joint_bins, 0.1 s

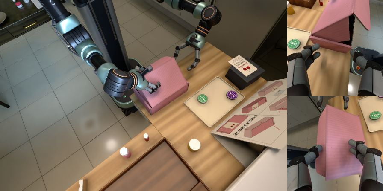R joints 26 -4 74 42 -108 22, 508 -51 159, -20 68 -71, 95 -4 -31, 69, tips 0 -42 146, 12 41 146, -12 45 146. L joints 12 11 82 57 -89 11, 506 146 106, 9 -72 -69, -98 -17 5, 78, tips 0 48 146, 12 -47 147, -12 -47 146. Torso joints 726. Base. Camera 858 -267 731, -45 21 -87, 58 80 -11

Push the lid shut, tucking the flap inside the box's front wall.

128 128 128 128 128 128 133 128 128 128 128 128 128 128 128 128 135 121 121 115 121 124 159 128 128 128 128 128 128 128 128 128 128 128 128 128
